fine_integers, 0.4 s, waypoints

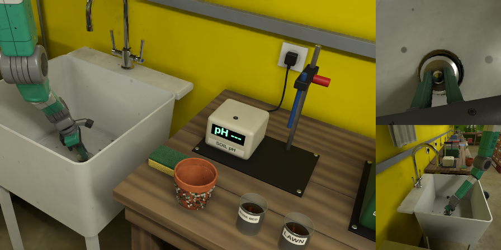R 191 -152 41, -5 -34 -94, -99 14 0, 19. Base. Camera -927 -14 945, 73 -38 -57, -41 -91 8
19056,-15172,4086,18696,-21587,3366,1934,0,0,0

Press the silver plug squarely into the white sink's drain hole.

18791,-15272,2486,18698,-21578,3363,137,3,-2,-4
